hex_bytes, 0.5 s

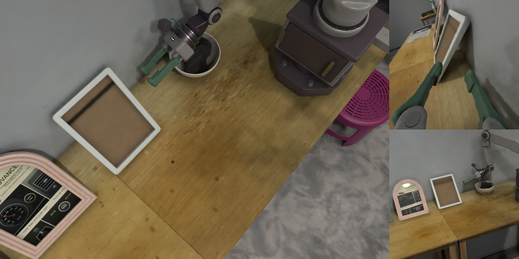R -118 721 401, -71 37 -60, -42 47 78, 50. Camera 841, 0 95 32, 100 0 0

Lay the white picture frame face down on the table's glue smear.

888808959981A57A36809
